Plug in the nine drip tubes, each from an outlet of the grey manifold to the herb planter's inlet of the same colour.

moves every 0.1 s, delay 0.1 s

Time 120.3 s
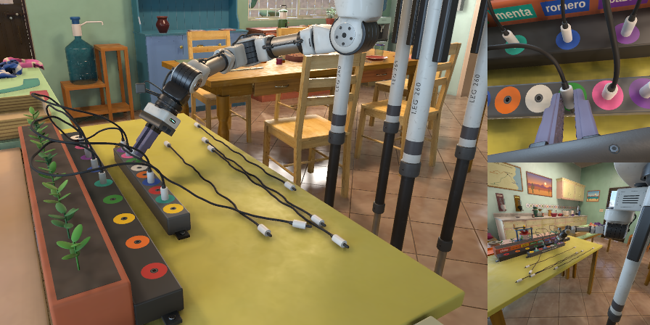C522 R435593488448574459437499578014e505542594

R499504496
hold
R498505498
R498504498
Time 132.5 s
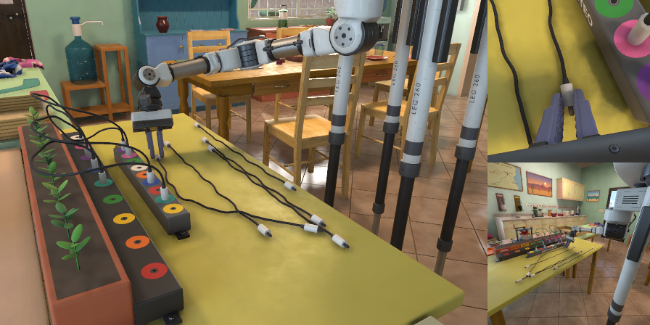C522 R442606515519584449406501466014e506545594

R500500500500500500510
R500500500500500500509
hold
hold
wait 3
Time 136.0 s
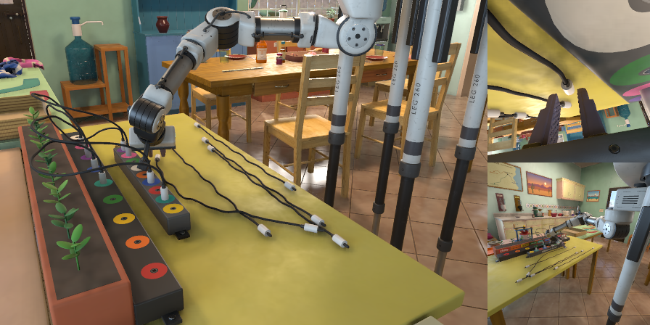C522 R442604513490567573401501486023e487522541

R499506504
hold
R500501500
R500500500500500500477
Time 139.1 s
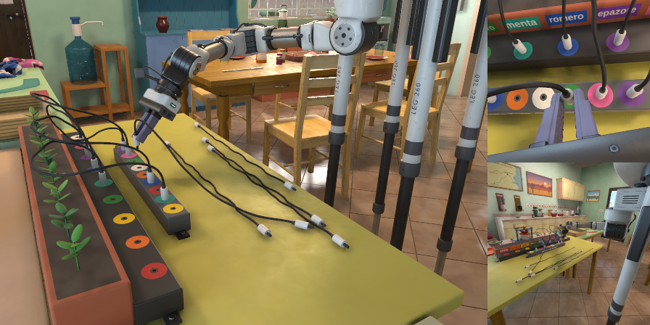C522 R434585489449575457437501578014e505535596

R495504496500500501500
R499502499
hold
hold
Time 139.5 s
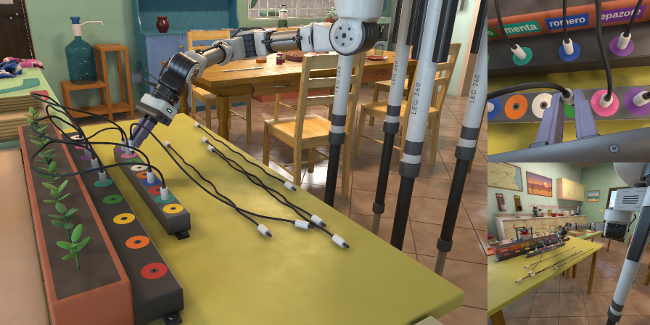C522 R433587488448574457437501578014e504537594

hold
R500504500
R500508500
R500510500
R499509500e500501500
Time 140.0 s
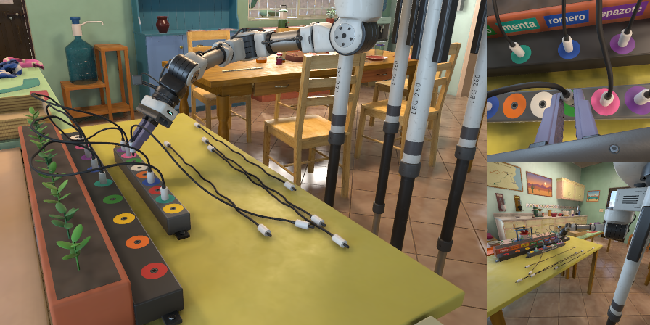C522 R433589488448574457437501578014e504538594

R500508500
R500507500
R500509500
R500511500
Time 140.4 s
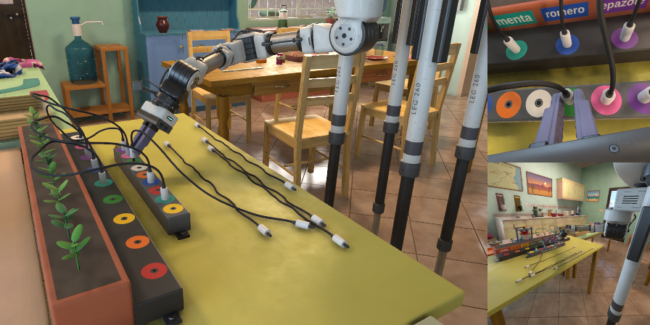C522 R433592488448574457437501578014e505539594

R500516500
R500519500
R500520500
R499523500
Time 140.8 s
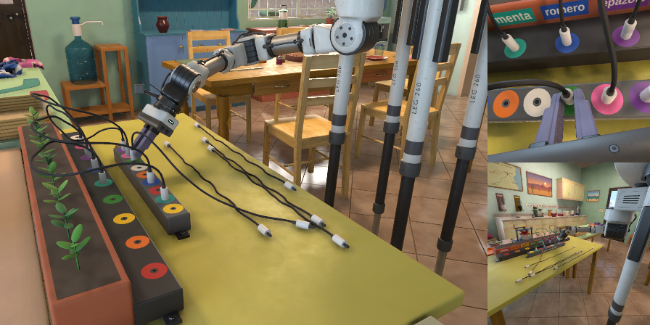C522 R433593488446572456437501578014e506542594

R499524500
R499521500
hold
R500519500
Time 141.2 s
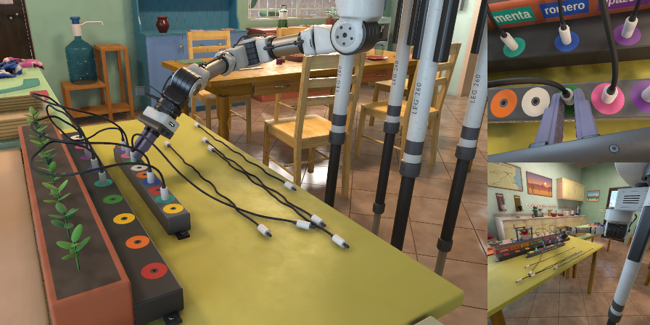C522 R433594488446571455437501578014e506543594

R500509500
R500500500e495489497
R500497500
hold
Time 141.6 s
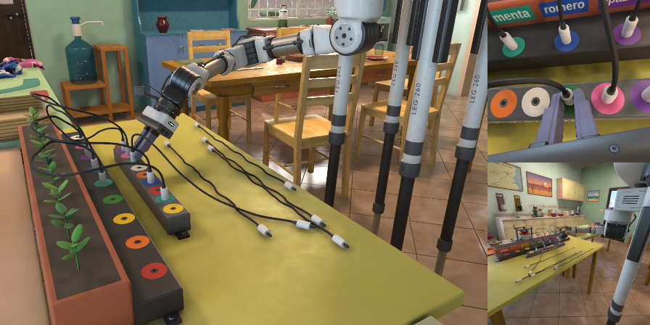C522 R433594488448573457437501578014e505541594

hold
hold
hold
hold
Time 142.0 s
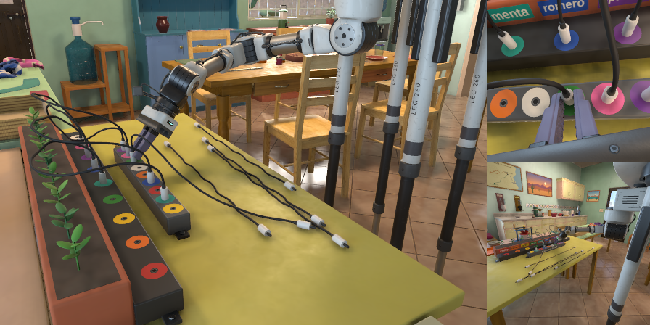C522 R433594488448574457437501578014e505540594

R500499500
hold
hold
hold
R500500500500500500500
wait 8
R500500500500500500510
R500500500500500500509
hold
hold
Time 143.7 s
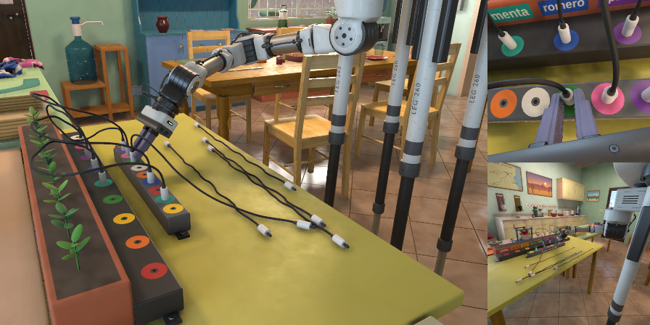C522 R433594488448574457437501578024e504540594

hold
hold
R503497502
R508492507
R518482511500501499500
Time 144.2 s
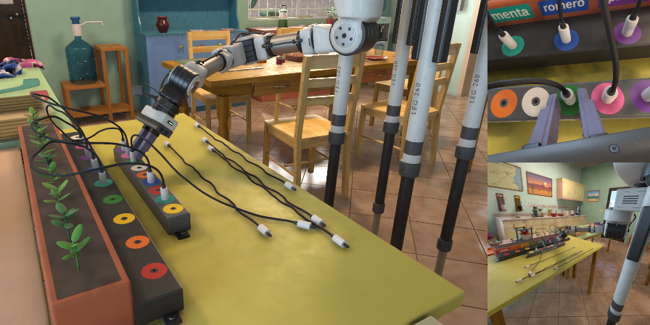C522 R434594489448574457437501578023e505540595

R531469512500501498500
R542462505501503493500e507475514
R547463493502507485500e494466499
R547467481503511479500
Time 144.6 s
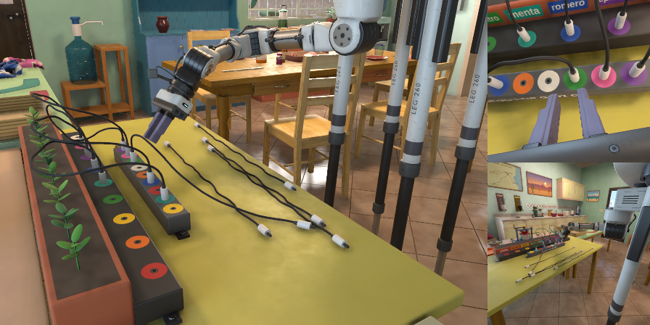C522 R448580492452578460440505580023e508530600

R545472474503513474500
R543475469504513472500
R542479467504513471500
R542482465504514471500e477486456
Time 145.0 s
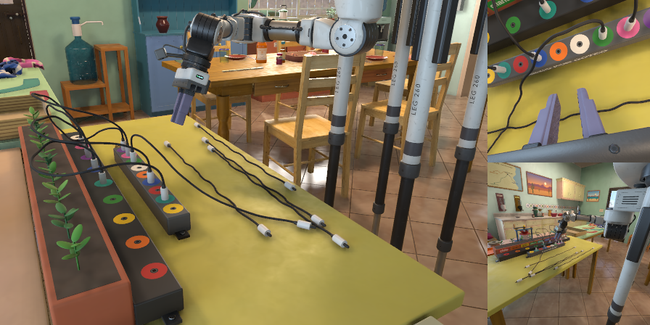C522 R467569482478593471460518590023e497521585

R541487464504514471500e480490455
R541491462503514472500e483498456
R541497462503514472500e486508458
R540503463503513472500
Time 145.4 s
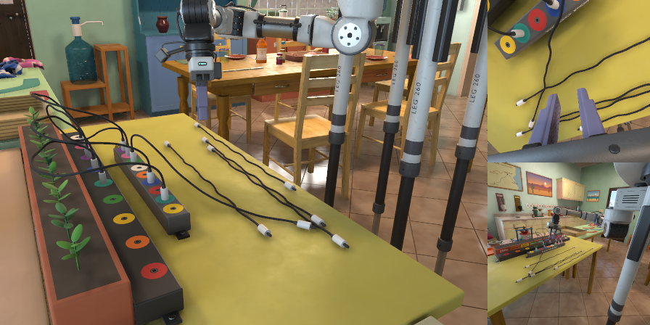C522 R484564466513597478489524597023e490520566

R539509463503513472500e492521465
R538515463503514472500e495527469
R537520464504514472500e498533472
R536526466503513473500e501539476
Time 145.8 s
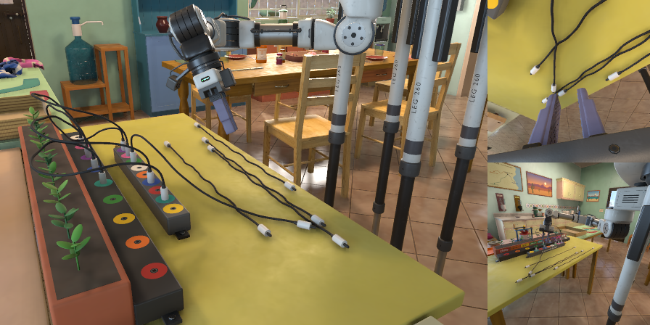C522 R501568451547585477518516597023e488531552

R534533466503512475500e504541478
R532537468502511479500e506539480
R529538472502507486500
R523533479501504492500
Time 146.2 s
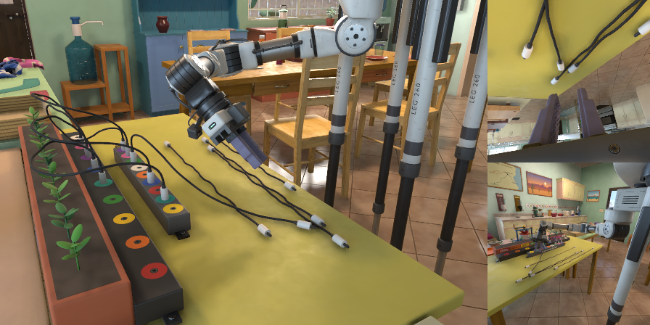C522 R516582437569566471537502593023e490547543

R514524486
R507514492
R503505497
hold
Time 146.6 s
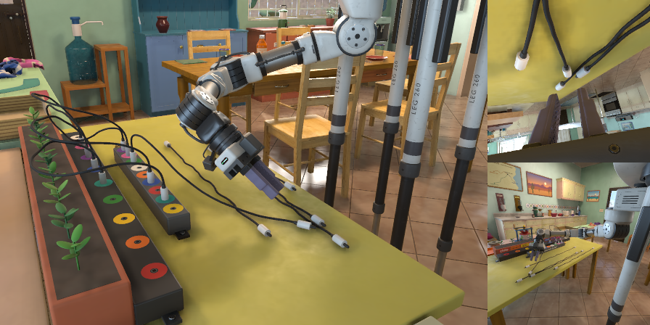C522 R521591432571563471539499592023e491552539

hold
hold
R506505497500501500500
R513511495500502500500
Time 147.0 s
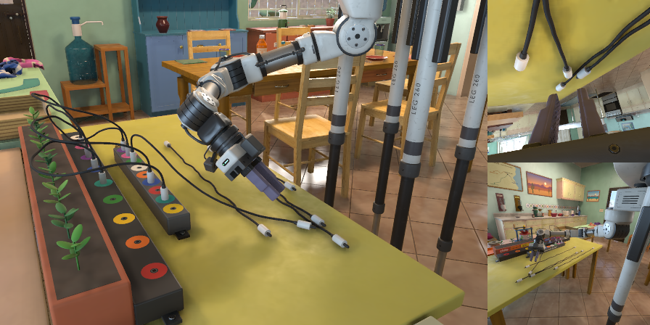C522 R522591432571564470539500592023e491552540

R520518492500503500500
R524522490500504500500
R522523491500504500500e504510497
R516520493
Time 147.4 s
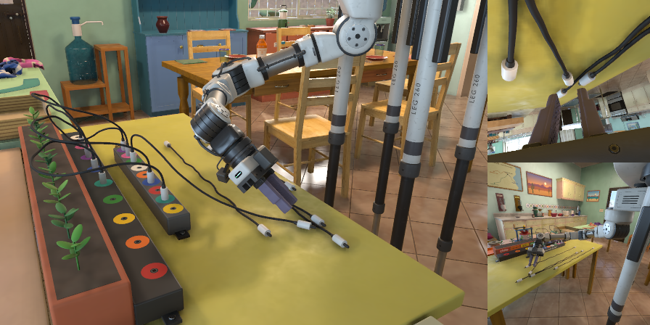C522 R531599428570564467543499590023e493557538

R510514496
R506509497
R502504499
hold
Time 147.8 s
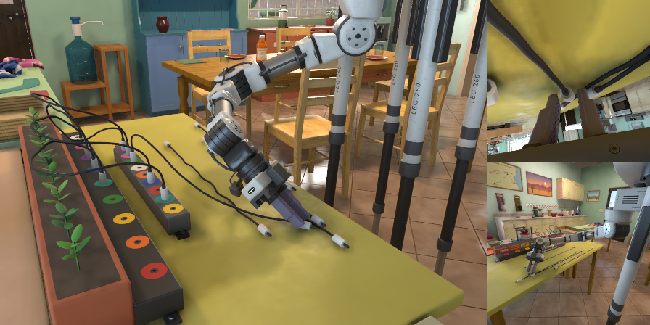C522 R534605427569564466544499590023e494559537

hold
R500500500500500500477
hold
hold
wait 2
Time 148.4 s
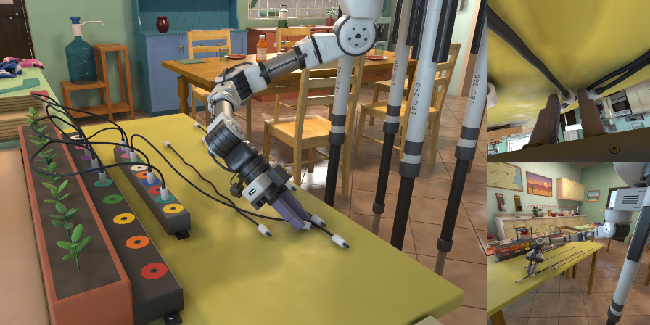C522 R534605427569564466544499590014e494559537

hold
hold
hold
R496491502
R491481505
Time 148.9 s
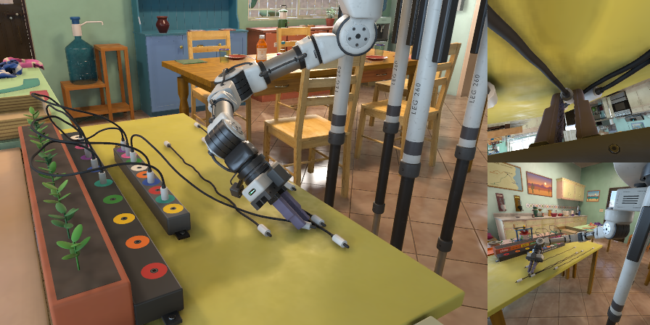C522 R534604427569564466544499590014e494559538

R481467511500499501500
R473458516499497503500e490474514
R465454520498494508500e489466515
R461456523497491514500e490463513
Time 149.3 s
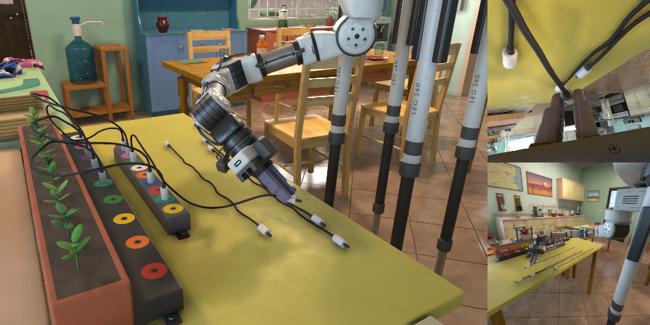C522 R523588433567567468541504591014e490549543

R459460523495487519500e491460511
R459465523494485522500
R459468522494484523500
R458470522495484524500
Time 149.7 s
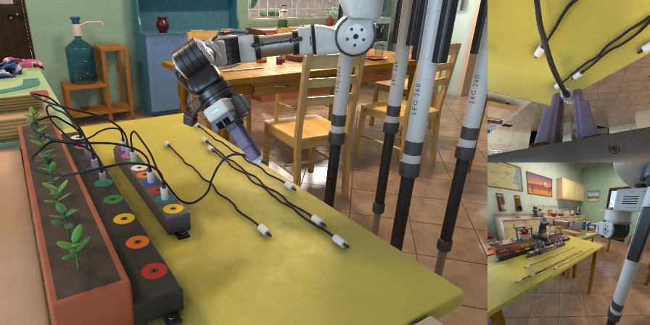C522 R505572443550582473517521596014e487533548

R457472522495484524500e499467515
R456474522494484524500e501470517
R455475522494484524500
R454477521494484524500
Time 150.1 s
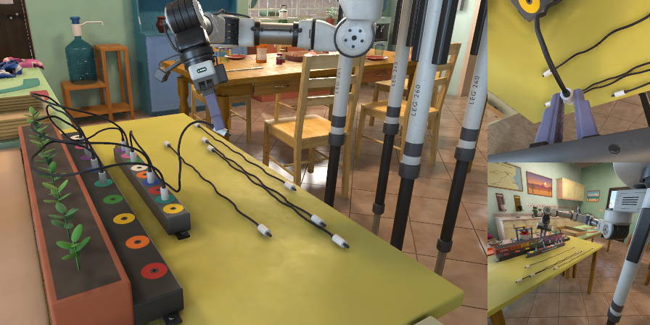C522 R486560452524593474485530594014e488521555

R453480520494484524500
R451483518494484524500e505488521
R450488514494485524500e505493520
R450495509494485523500e504500516
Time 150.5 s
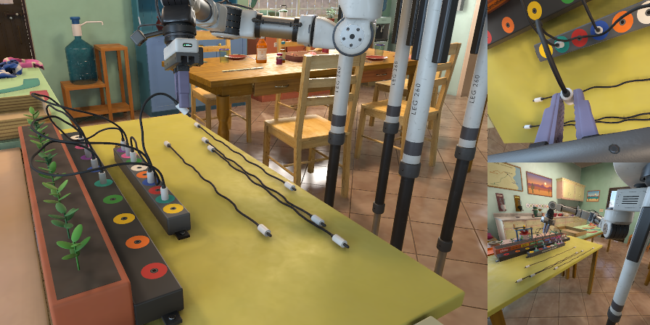C522 R465553459498594467454528584014e490517564

R454509499494485523500e502510510
R459522488494486523500
R468534478494486523500
R475541471494485522500e499530495
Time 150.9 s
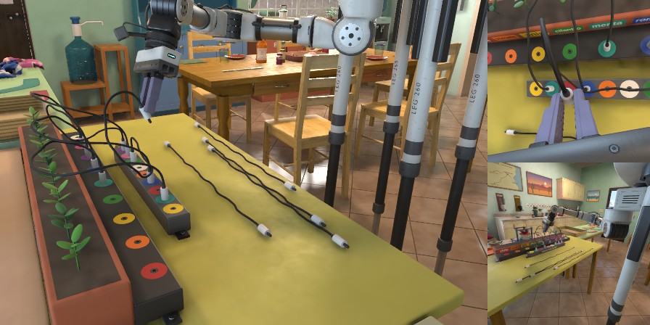C522 R448561455476587456430515569014e490524566

R478546467494487520500e499531490
R479546467495490516500e498531482
R482542471497494510500e498525479
R485535476498497505500
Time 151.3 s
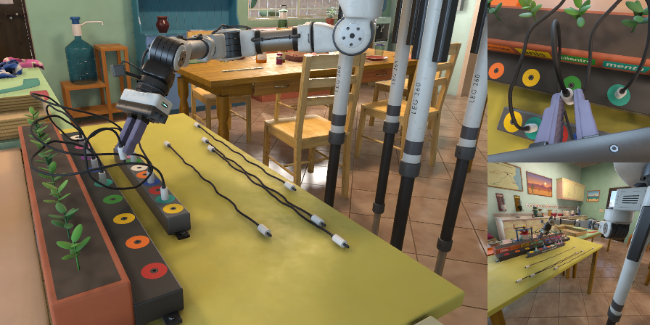C522 R439579442464577446418502557014e489536560

R490523483
R494515489
R498507495500500500500
R500502498
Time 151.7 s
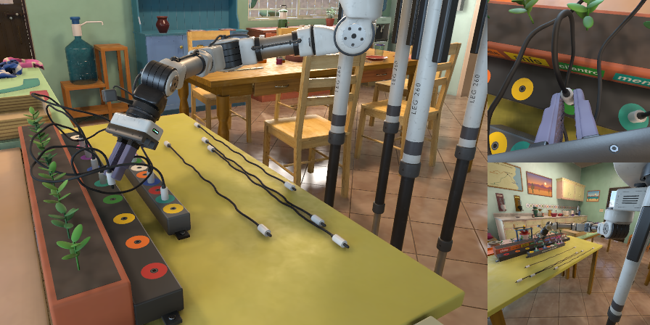C522 R436586437464575445417501556014e489540554

hold
R500500500
hold
R500501500
R500504500
R500508499
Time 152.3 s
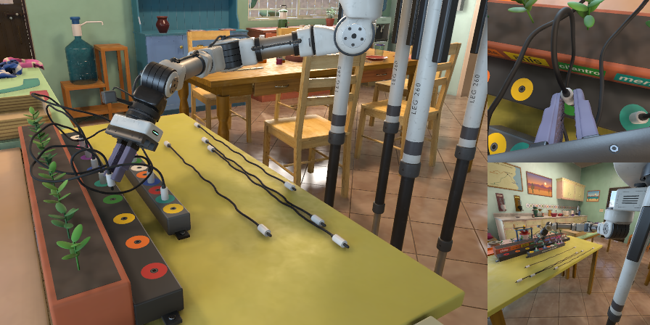C522 R436587437464576445417501556014e489540554

R500510499
R500510500
R500508500
R499508500
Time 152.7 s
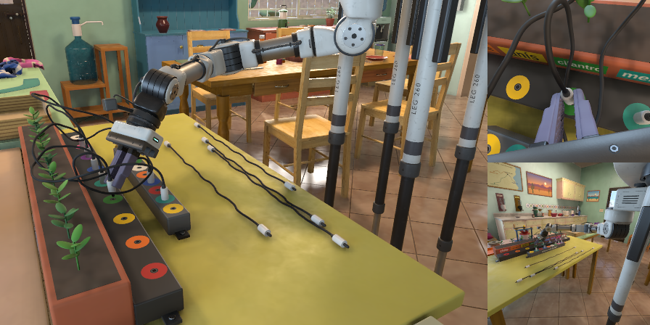C522 R436591437464576445417501556014e489542554

R500509500
R500511500e500502499
R500515500
R500520501
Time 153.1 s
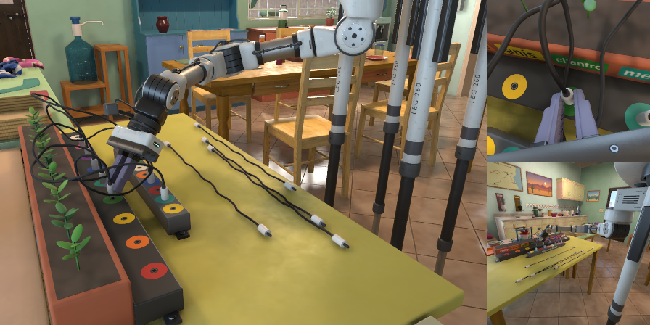C522 R436593437463574444417501556014e490543554

R500522501
R500525501
R500526500
R500527500
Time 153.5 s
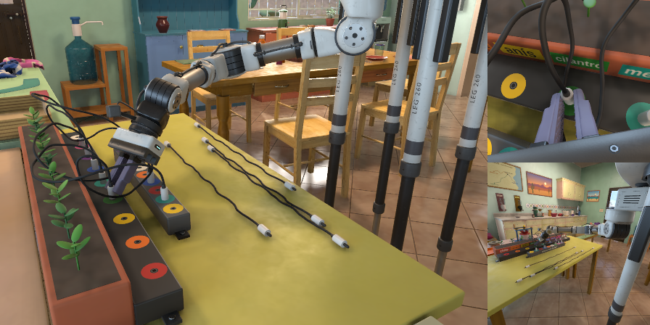C522 R436594437462572442417501556014e490545555

R500524500
R500520500
R500510500
R500499500
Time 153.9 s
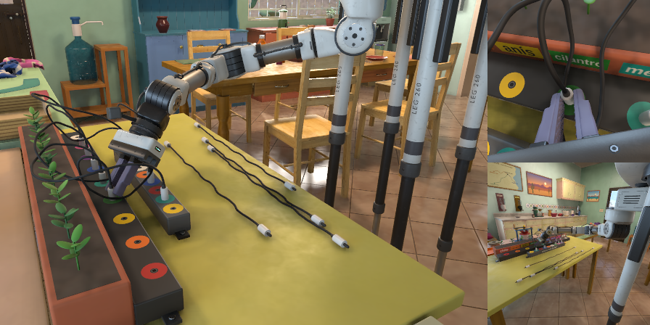C522 R436595437462573443417501556014e490546555

R500497500
hold
hold
R500499500
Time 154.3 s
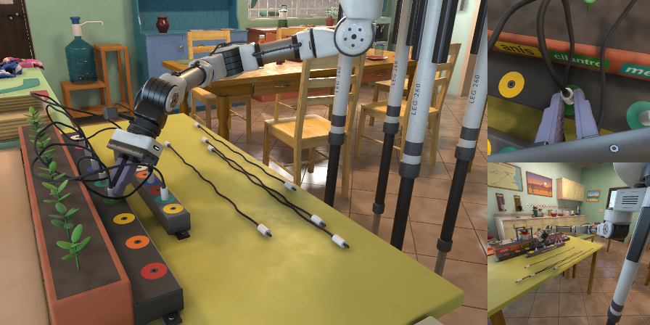C522 R436595437464576445417501556014e490544554

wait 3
R501499501500500500510
R501499501499500500509
hold
R500499500500500500500
hold
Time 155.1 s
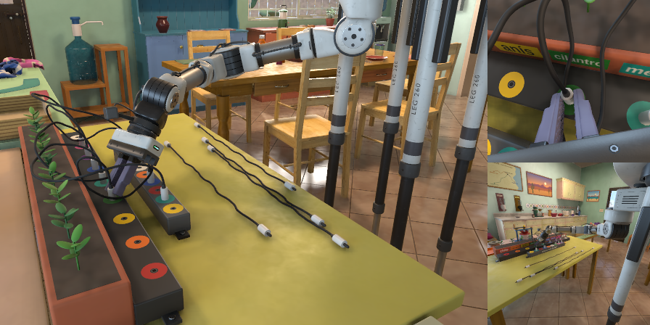C522 R436594437464575445417501556023e490544554

R500501500
R501500501
R502497504
R504491507
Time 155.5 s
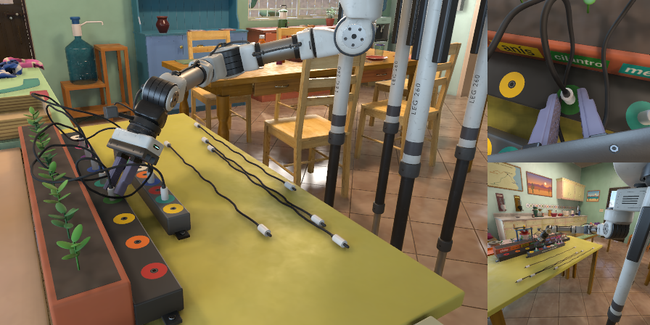C522 R436594437464575445417501556023e490544555

R508484512
R511479515500501499500
R512477517500503497500
R512476518500505494500e501486517
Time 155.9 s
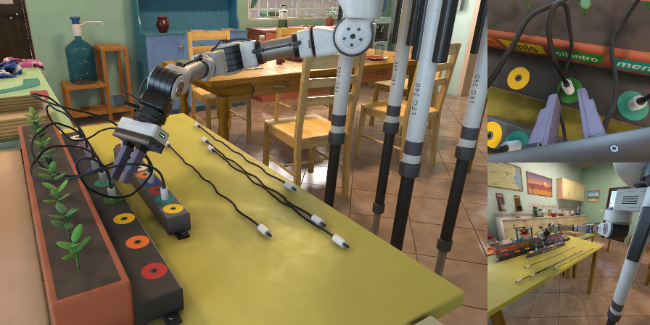C522 R440587442464576445418502557023e490541561

R512475518500508490500e500483513
R515476516499512485500e500486509
R519477513499516480500e499488503
R523481507499519476500e498490497
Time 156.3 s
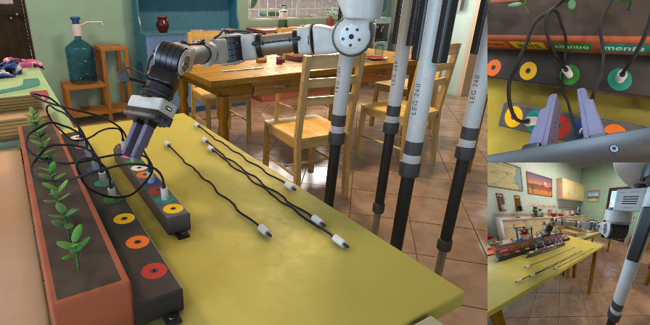C522 R446576450470581450428516568023e490535566

R529486500499521474500e497494491
R533491494499522473500e496496486
R534494491500522473500
R534496489499522473500
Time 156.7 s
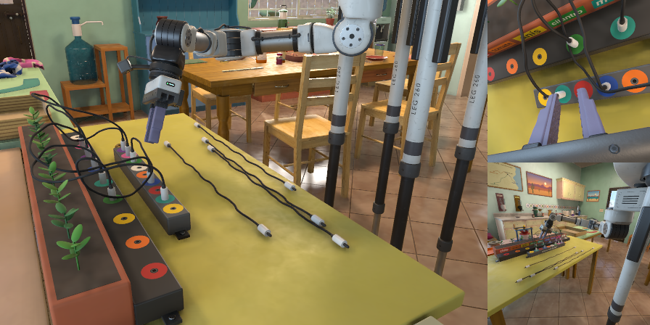C522 R458571450488589456463538585023e489533561

R534498488499522473500
R534501488499522473500
R533503488499522473500e501513494
R534506488499522472500e502515496
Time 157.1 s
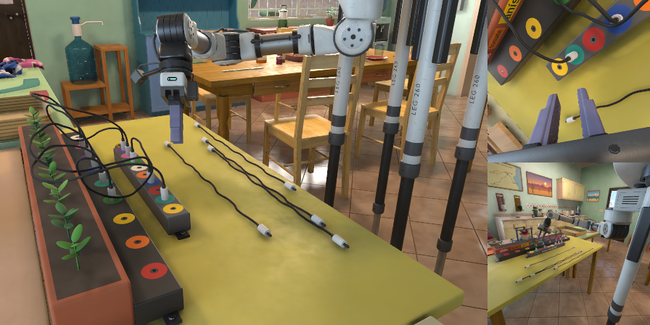C522 R472570445509589455509544589023e489538557

R533509488499522472500e503519497
R532512488499522473500
R531514488499523473500
R530517488499523473500
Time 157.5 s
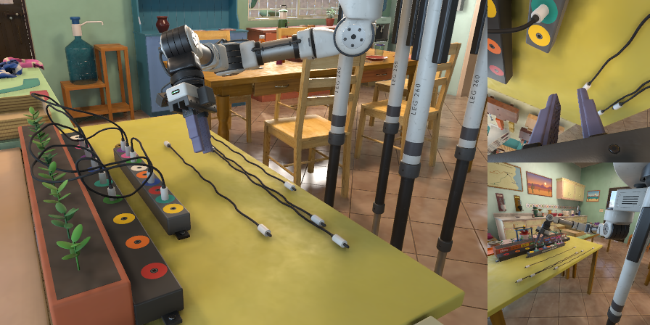C522 R486574440528581449553532579023e491548557

R530521489499522473500
R531525488498520475500e516536508
R530529488499516480500
R527528490499511487500
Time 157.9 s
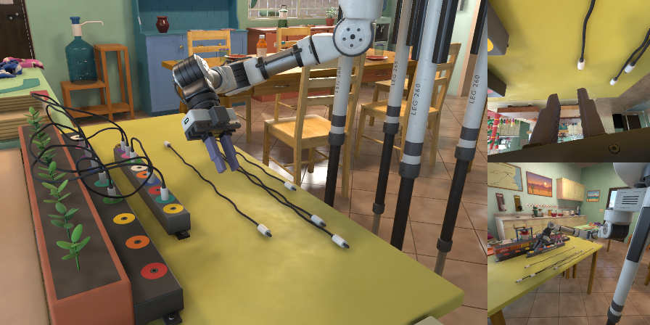C522 R500583435539567437582507557023e497562559

R520522493500505494500
R511514496500502498500
R505506498
hold
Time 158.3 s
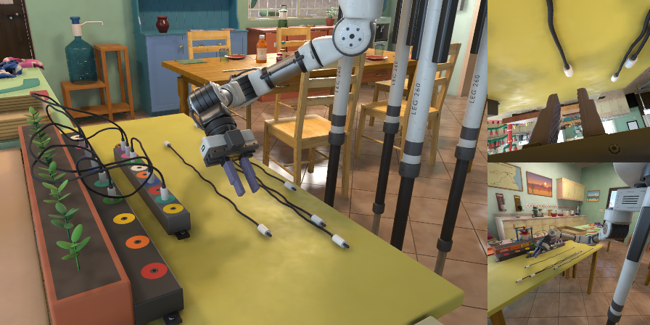C522 R507591432540563434586499551023e500568559

hold
R503505495
R506511489
R511518482
